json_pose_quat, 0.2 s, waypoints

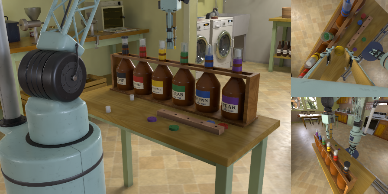R 813 205 346, -1 -1 -100, -89 -46 1, 43. Camera -403 -779 586, 68 66 -32, 69 -73 -3
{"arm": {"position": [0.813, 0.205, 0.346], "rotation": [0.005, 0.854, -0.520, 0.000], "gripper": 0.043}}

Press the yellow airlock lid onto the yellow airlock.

{"arm": {"position": [0.842, 0.252, 0.367], "rotation": [-0.001, 0.882, -0.471, 0.001], "gripper": 0.034}}
